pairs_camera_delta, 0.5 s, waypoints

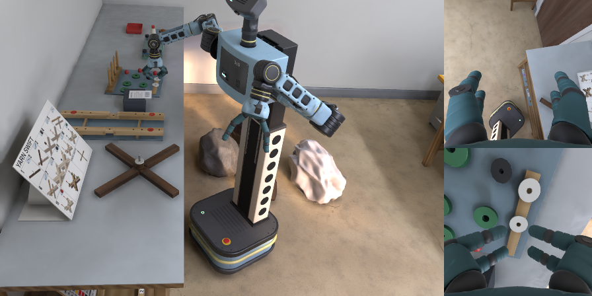R -374 -387 2307, -7 79 61, 96 -11 26, 27, tips 19 -22 109, 19 21 109, -19 22 109, -19 -22 110. L 74 -20 1272, -28 94 19, -96 -28 -3, 112, tips 19 66 131, 19 -66 131, -19 -66 131, -19 66 131. Base. Camera 1196, 7 -79 -61

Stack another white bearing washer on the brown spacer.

R: position x=-3 y=+37 z=+32 rotation rx=+0.5 ry=-0.1 rz=+0.3 grip=-1 thumb thumb_x=+0 thumb_y=+1 thumb_z=+0 index index_x=+0 index_y=+1 index_z=+0 middle middle_x=+0 middle_y=+0 middle_z=+0 ring ring_x=+0 ring_y=+0 ring_z=+0 | L: position x=+0 y=+1 z=+0 | base forward=+0 left=+0 turn_left=+0.0
